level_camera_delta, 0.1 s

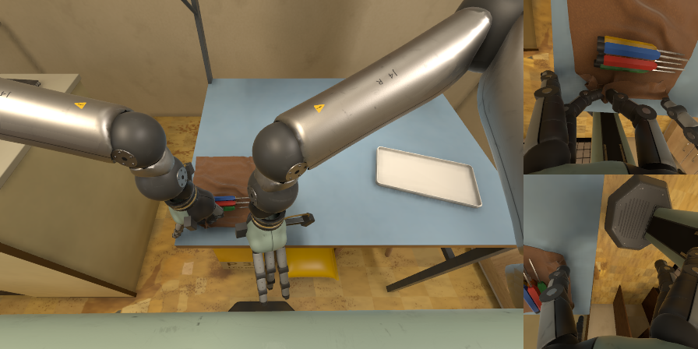R -2 537 165, -8 99 -10, 27 -8 -96, 126, tips 0 -73 146, 23 102 129, 0 74 147, -23 103 129. L -129 543 242, 13 98 12, 98 -15 12, 0, tips 0 0 143, 23 -84 143, 0 -16 145, -23 -86 142. Base. Camera 575, 0 82 57, 100 0 0

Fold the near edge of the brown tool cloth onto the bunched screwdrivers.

R498495510500500500500t500498499i500500500m500500500r500501500 L499501498500500500500t500478485i500495496m500534480r500497498 B500500500
